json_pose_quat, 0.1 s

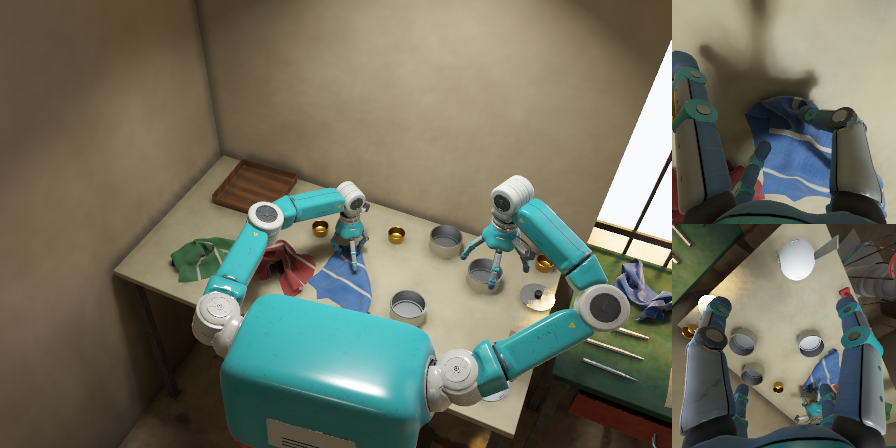R 375 -306 340, 0 -1 -100, 0 100 -1, 126, tips 0 -73 123, 72 0 123, 0 72 123, -72 0 123. L 597 108 34, 0 -1 -100, 43 -90 1, 46, tips 0 29 123, 95 0 110, 0 -30 123, -96 0 108. Base. Camera -679 -217 1460, 68 20 -71, 28 -96 0
{"right": {"position": [0.375, -0.306, 0.340], "rotation": [0.001, 0.000, -1.000, 0.003], "gripper": 0.126, "thumb": [0.000, -0.073, 0.123], "index": [0.072, 0.000, 0.123], "middle": [0.000, 0.072, 0.123], "ring": [-0.072, 0.000, 0.123]}, "left": {"position": [0.597, 0.108, 0.034], "rotation": [0.003, 0.976, 0.219, -0.001], "gripper": 0.046, "thumb": [0.000, 0.029, 0.123], "index": [0.095, 0.000, 0.110], "middle": [0.000, -0.030, 0.123], "ring": [-0.096, 0.000, 0.108]}, "base": [0.000, 0.000, 0.000]}

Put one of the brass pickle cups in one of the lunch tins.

{"right": {"position": [0.374, -0.306, 0.340]}, "left": {"position": [0.598, 0.109, 0.055], "rotation": [0.003, 0.974, 0.228, -0.001], "index": [0.097, 0.000, 0.108]}}
